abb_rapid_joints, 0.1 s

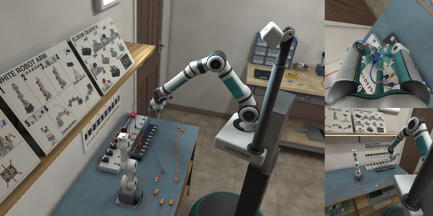R joints -18 34 103 -56 41 -37, 671 51 237, 40 -45 -80, -3 86 -50, 20, tips 0 -19 144, 16 -5 143, 10 13 143, -8 17 144, -18 -9 145. Torso joints 727. Base. Camera -232 1455 1289, 44 -72 -53, -84 -54 5
MoveAbsJ [-17.6,33.7,103.0,-56.1,41.5,-37.4], vmax, fine, tool0;
g_MoveTo 20.1;
Set_thumb [0.0,-19.3,144.1];
Set_index [16.1,-5.4,143.0];
Set_middle [9.9,13.0,142.9];
Set_ring [-7.7,16.8,144.1];
Set_little [-17.6,-8.7,144.5];
Set_torso [726.7];
Set_base [0.0,0.0,0.0];

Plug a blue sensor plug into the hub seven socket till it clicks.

MoveAbsJ [-17.6,34.5,101.1,-54.5,40.6,-30.2], vmax, fine, tool0;
g_MoveTo 17.4;
Set_thumb [0.0,-19.2,143.6];
Set_index [16.0,-4.9,142.7];
Set_middle [9.8,12.7,142.8];
Set_ring [-9.0,11.8,142.9];
Set_little [-15.2,-5.4,142.5];
Set_base [0.0,0.1,0.0];
